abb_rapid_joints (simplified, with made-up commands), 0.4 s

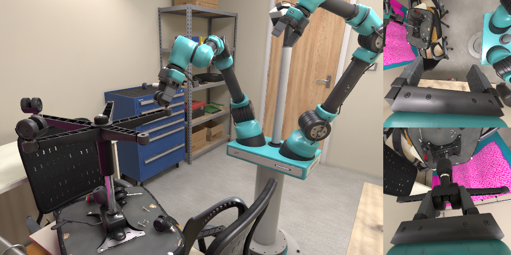R joints -23 34 74 -42 63 52, 744 -153 1230, 44 -16 -88, 30 95 -3, 48. L joints -50 -9 93 -6 81 121, 332 118 1438, 24 -45 -86, -91 20 -36, 94. Camera 1364 525 1415, -71 -62 -32, -66 76 0
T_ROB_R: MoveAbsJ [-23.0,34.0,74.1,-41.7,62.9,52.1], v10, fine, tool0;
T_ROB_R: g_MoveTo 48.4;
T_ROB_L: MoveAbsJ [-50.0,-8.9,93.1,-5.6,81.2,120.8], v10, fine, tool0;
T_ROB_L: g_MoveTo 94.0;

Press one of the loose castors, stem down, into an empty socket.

T_ROB_R: MoveAbsJ [-22.0,33.9,79.6,-44.3,58.3,55.7], v80, fine, tool0;
T_ROB_R: g_MoveTo 39.0;
T_ROB_L: MoveAbsJ [-49.9,-8.8,93.1,-5.6,81.1,120.7], v10, fine, tool0;
